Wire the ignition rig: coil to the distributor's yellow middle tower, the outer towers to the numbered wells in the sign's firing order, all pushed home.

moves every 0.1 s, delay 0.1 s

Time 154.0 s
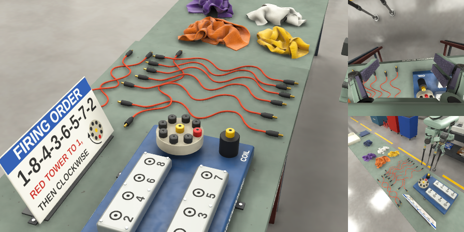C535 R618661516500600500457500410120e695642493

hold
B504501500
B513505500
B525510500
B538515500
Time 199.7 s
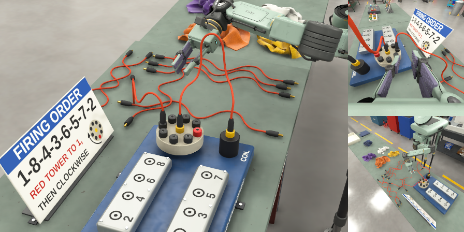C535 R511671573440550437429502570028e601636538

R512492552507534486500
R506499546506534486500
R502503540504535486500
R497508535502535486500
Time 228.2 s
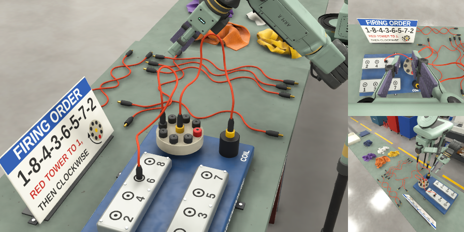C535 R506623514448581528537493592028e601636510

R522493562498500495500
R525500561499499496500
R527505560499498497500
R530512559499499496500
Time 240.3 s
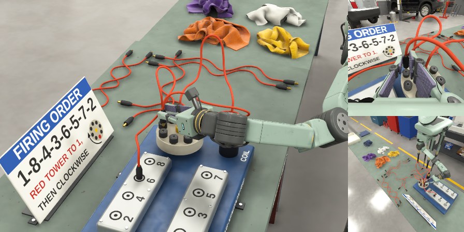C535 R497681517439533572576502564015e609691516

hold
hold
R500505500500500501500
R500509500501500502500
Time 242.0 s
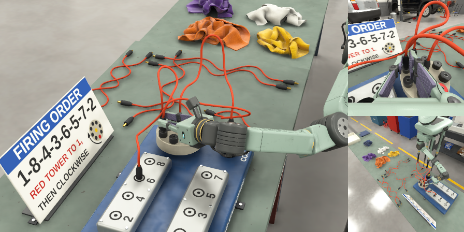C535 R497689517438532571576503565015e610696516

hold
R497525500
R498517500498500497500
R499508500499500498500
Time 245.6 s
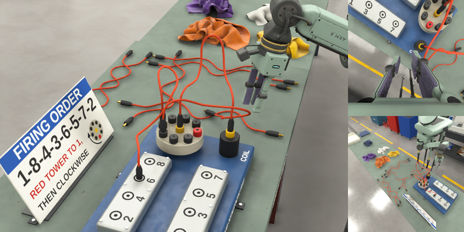C535 R554665513483598492467503594028e648639509

R509512567505476494500e485496502
R508514566507477495500e483500501
R507515568509477497500e485499502
R505516567511478499500
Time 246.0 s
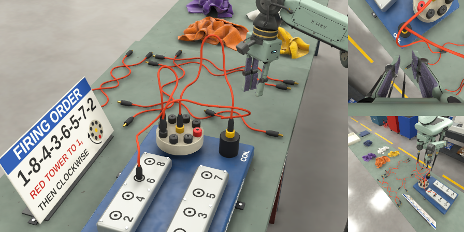C535 R558671539493600495437500578028e642637510

R504517567513479502500
R501520566514478504500
R497521562513475505500e491502500
R490523554511470504500e480508500
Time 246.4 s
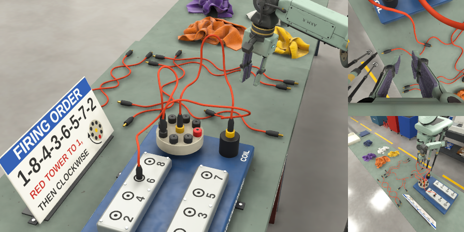C535 R559679566488599507416486552028e639636511

R483522542508467502500e469513500
R477521528506465499500e464511504
R474519516504464496500e468498509
R472517506503464494500e468500510
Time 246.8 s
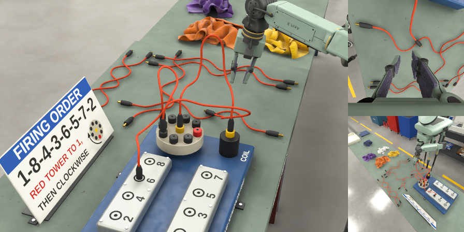C535 R552687578485598508402484511028e629639512

R471517502503464494500e468508508
R473522500504466494500e473510507
R474526499504468494500
R479527499504474496500
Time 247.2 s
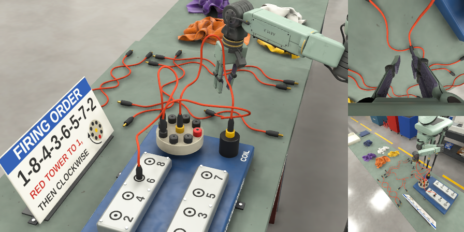C535 R540696578491599507408494461028e616641516

R484529499503481497500
R491527499502489499500
R495524500501494500500
R499514500
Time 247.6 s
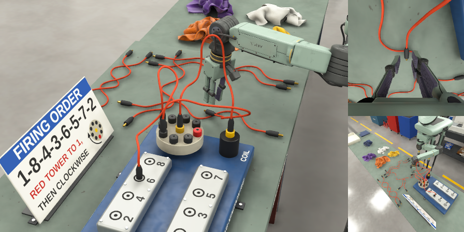C535 R534708578493599509420500439028e610645517

hold
hold
hold
R500512499501500501500
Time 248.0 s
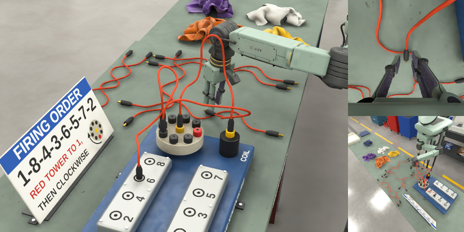C535 R534709578493599509421499439028e610645517

R500524499502500501500
R500526499
R500518500
R500509500
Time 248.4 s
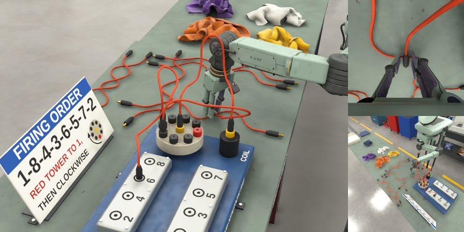C535 R534718578492599510421500439028e610649516

hold
hold
R500500500500500500472
hold
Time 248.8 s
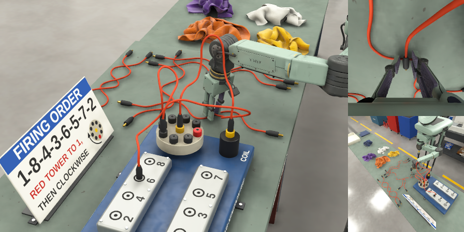C535 R534719578492599510421500439028e610650516

hold
hold
hold
hold
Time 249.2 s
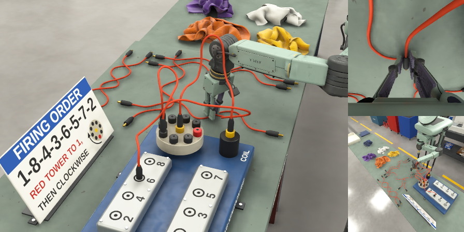C535 R534719578492599510421500439017e610650516

hold
hold
hold
hold
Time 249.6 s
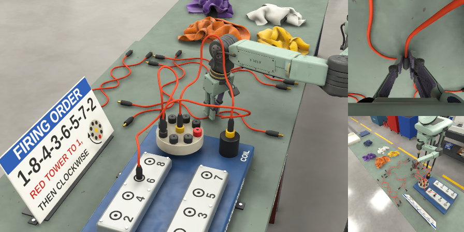C535 R534719578492599510421500439016e610650516

R500485500
R500471500e503490501
R500465500500501500500
R501468500499503500500
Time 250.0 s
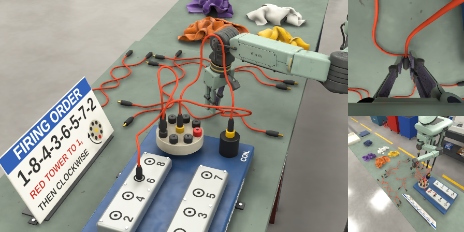C535 R534710578492599510420500440016e611647516

R503465499497508500500
R506459498495514501500
R509449497492521502500
R511442496489527503500e504484505
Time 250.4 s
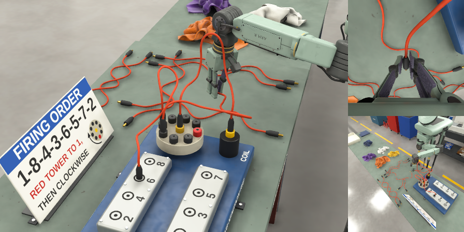C535 R536692577491599505410494456016e613638518

R512439495488530505500e502492503
R512438495489531506500e502496501
R512437494489531507500e505493501
R511437492490532508500e505495500
